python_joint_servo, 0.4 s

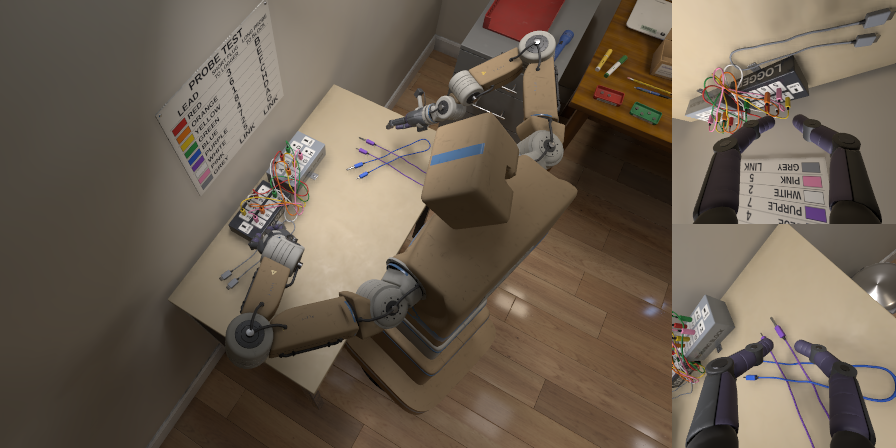R joints 110 54 -121 129 -40 -33 -90, 455 -242 103, 62 24 -75, -29 -81 -50, 24, tips 0 -21 146, 0 20 146. L joints 130 67 -125 139 -56 -28 54, 427 319 166, 67 -12 -73, 17 98 -1, 20, tips 0 18 146, 0 -18 147. Torso joints 452. Base. Camera -131 543 1389, 32 -28 -90, -69 -73 -2
right.servo_j([1.911, 0.945, -2.114, 2.251, -0.703, -0.581, -1.569])
right.gripper.move(0.024)
right.move_thumb(0.000, -0.021, 0.146)
right.move_index(0.000, 0.020, 0.146)
left.servo_j([2.261, 1.177, -2.184, 2.433, -0.974, -0.480, 0.950])
left.gripper.move(0.020)
left.move_thumb(0.000, 0.018, 0.146)
left.move_index(0.000, -0.018, 0.147)
torso.move(0.452)
base.move(0.000, 0.000, 0.000)

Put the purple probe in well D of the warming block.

right.servo_j([1.839, 0.788, -2.174, 2.192, -0.593, -0.736, -2.182])
left.servo_j([2.262, 1.177, -2.183, 2.434, -0.975, -0.480, 0.952])
